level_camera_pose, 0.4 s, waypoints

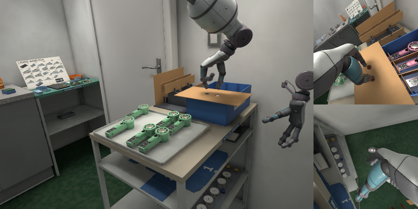R 505 448 809, -81 58 -11, 58 81 -9, 119, tips 21 -14 152, 30 130 154, 6 130 155. L 250 245 931, 2 100 -3, 84 -3 -53, 18, tips 21 -31 153, 22 -85 155, 9 -54 92. Base. Camera 1237, -2 33 94, 100 7 0
R626612452419558489558581491119t500500500i500500500m500500500 L563561483502600497584497447018t500500500i500500500m500500500 B500500500

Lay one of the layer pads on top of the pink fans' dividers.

L564564484498600503580503440018
